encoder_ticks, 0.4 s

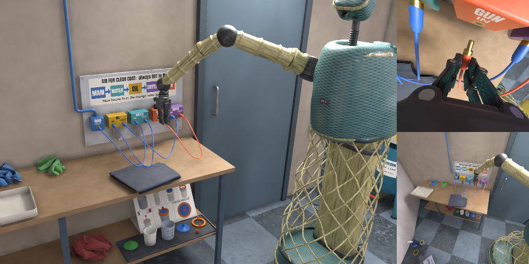R joints 115 23 -32 71 27 -46 39, 744 -734 1008, -1 -2 -100, -100 3 1, 16. Torso joints 824. Base. Camera 1719 1174 1774, -51 -78 -36, -85 53 3
3359,2305,1683,2861,2351,1522,2489,16,824,0,0,2048

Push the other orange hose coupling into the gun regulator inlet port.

3359,2313,1681,2856,2350,1527,2484,0,823,0,0,2048
